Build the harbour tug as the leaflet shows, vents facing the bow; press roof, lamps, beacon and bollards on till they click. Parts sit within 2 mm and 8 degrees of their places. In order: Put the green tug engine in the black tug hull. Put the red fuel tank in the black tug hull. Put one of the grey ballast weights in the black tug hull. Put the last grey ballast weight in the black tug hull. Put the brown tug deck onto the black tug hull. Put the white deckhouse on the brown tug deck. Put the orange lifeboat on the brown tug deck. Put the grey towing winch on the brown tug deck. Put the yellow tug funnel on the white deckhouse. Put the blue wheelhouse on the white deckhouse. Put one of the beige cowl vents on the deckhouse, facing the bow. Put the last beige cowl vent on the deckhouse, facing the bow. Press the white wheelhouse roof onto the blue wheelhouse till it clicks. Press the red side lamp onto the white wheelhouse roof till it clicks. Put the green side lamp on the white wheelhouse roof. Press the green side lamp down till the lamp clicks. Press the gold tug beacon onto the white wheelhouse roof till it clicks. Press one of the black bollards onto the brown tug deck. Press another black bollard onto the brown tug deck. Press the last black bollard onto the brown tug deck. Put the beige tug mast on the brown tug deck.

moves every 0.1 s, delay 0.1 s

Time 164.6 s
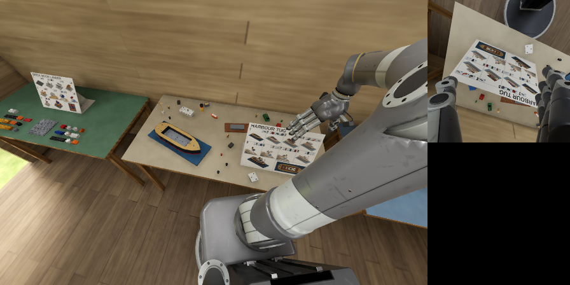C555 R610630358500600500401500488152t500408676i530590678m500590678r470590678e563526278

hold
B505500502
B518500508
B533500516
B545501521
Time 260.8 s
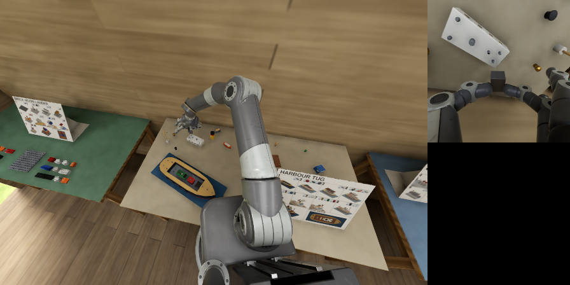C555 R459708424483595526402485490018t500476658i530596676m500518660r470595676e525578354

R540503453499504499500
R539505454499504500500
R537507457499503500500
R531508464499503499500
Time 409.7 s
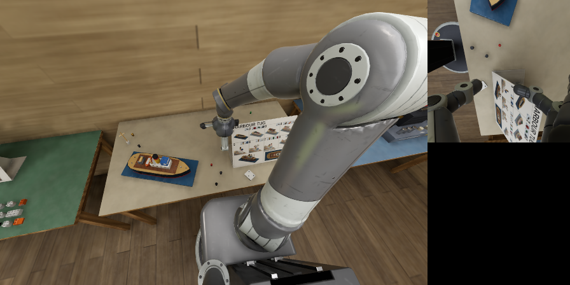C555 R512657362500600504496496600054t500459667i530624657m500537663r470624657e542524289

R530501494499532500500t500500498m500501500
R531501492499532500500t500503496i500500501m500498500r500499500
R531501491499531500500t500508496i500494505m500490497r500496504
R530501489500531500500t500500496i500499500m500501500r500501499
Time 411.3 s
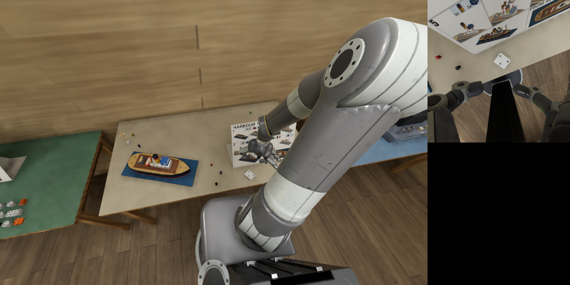C555 R555683348500600499595500468051t500461661i530624657m500536663r470625657e555529299

R505542497501526500500
R504543498501524500500
R503544499501519499500
R502542499501512499500
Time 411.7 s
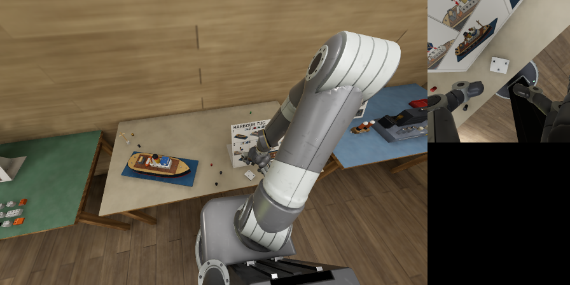C555 R558702346499600499574500433051t500461661i530625657m500536663r470625657e558539317

R501535500501505499500
R501524500
R500510500
R500502500
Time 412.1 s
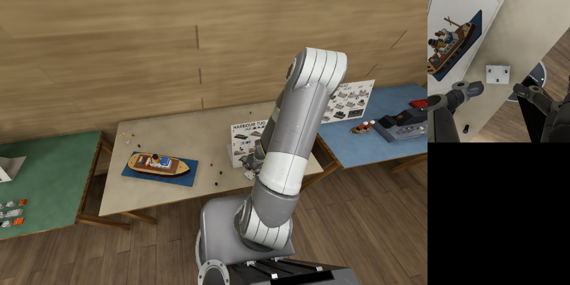C555 R558718346499600500566500425051t500461661i530625657m500536663r470625657e557551333

hold
R500500500
R500503501
R500509501
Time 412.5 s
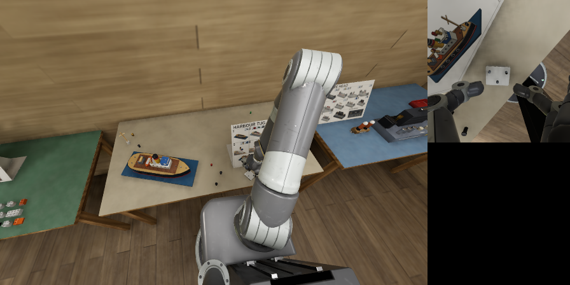C555 R558718346500600500566500425051t500461661i530625657m500536663r470625657e556551334

R500514500
R500516501
R500515500500499500500
R500513500
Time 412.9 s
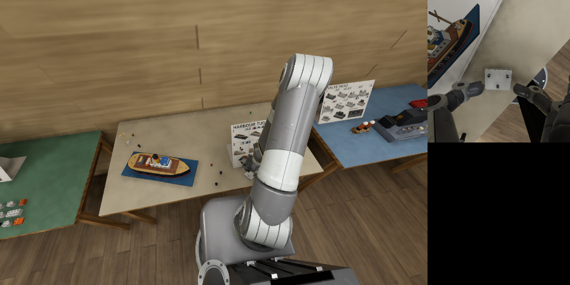C555 R558724346500600500566500425051t500461661i530625657m500536663r470625657e556556338

R500510500
R500507500
R500504500
hold
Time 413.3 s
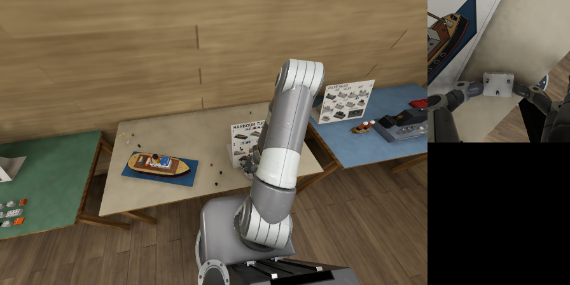C555 R559729346500600500567500426051t500461661i530625657m500536663r470625657e556561342

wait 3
Rt500501499m500499497
Rt500505497m500495497
hold
Rm500496499
Rt500500501i500499501m500498499r500499501
